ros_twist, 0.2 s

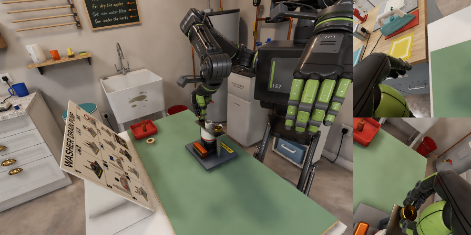R 420 -220 161, 1 1 -100, -53 -85 -2, 18, tips 16 30 124, 24 62 125, 6 64 124, -10 43 56, -22 42 51. L 526 95 304, 0 0 -100, -100 0 0, 96, tips 15 12 123, 21 -106 124, 4 -106 125, -13 -107 122, -28 -104 102. Base. Camera 911 131 496, -62 -61 -49, -64 76 -12

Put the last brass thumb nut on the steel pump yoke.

right_twist: {linear: {x: -0.007, y: 0.007, z: -0.010}, angular: {x: 0.02, y: 0.05, z: 0.26}}
right_gripper: {position: 0.005}
right_thumb: {thumb_x: -0.002, thumb_y: -0.064, thumb_z: 0.017}
right_index: {index_x: 0.006, index_y: 0.033, index_z: 0.015}
right_middle: {middle_x: 0.001, middle_y: 0.019, middle_z: 0.009}
right_ring: {ring_x: 0.000, ring_y: 0.000, ring_z: 0.000}
right_little: {little_x: 0.000, little_y: 0.000, little_z: 0.000}
left_twist: {linear: {x: 0.000, y: 0.000, z: 0.000}, angular: {x: 0.00, y: 0.00, z: 0.00}}
left_gripper: {position: 0.096}
left_thumb: {thumb_x: 0.000, thumb_y: 0.000, thumb_z: 0.000}
left_index: {index_x: 0.000, index_y: 0.000, index_z: 0.000}
left_middle: {middle_x: 0.000, middle_y: 0.000, middle_z: 0.000}
left_ring: {ring_x: 0.000, ring_y: 0.000, ring_z: 0.000}
left_little: {little_x: 0.000, little_y: 0.000, little_z: 0.000}
cmd_vel: {linear: {x: 0.000, y: 0.000}, angular: {z: 0.00}}
